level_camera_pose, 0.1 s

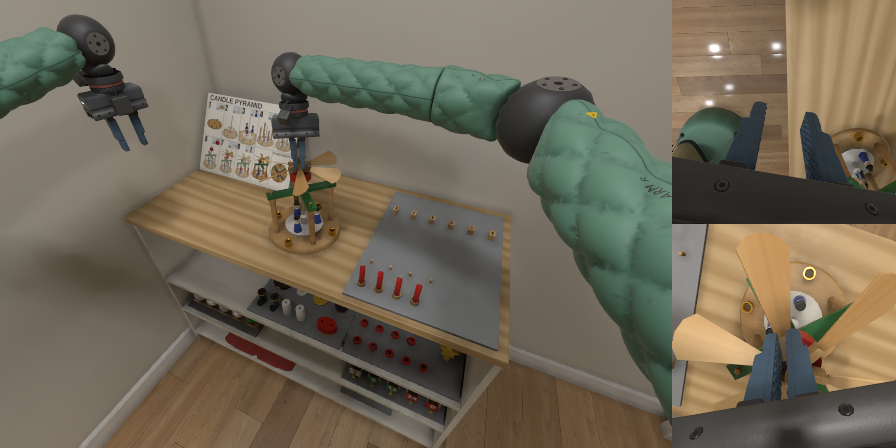R -93 388 694, 3 99 -17, -99 1 -10, 7. L -482 321 674, 0 100 0, 63 0 78, 31. Base. Head 11 40. Camera 641, 0 65 76, 100 0 0
R477597424503599483401501490007 L379580419500600500563500578031 B500500500 E500500

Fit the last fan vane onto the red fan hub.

R477598424503597477401500490000 L380580418
